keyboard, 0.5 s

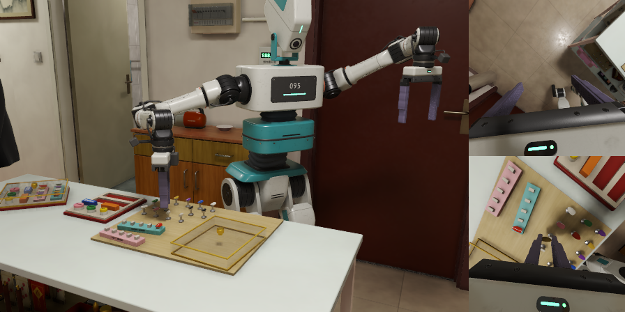R -213 467 1239, 0 100 0, 1 0 100, 25. L 605 225 1388, 0 100 0, -90 0 -44, 128. Base. Camera 538, 0 25 97, 100 0 0

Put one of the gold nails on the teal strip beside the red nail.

R> a11 r3 s26 q53 x3
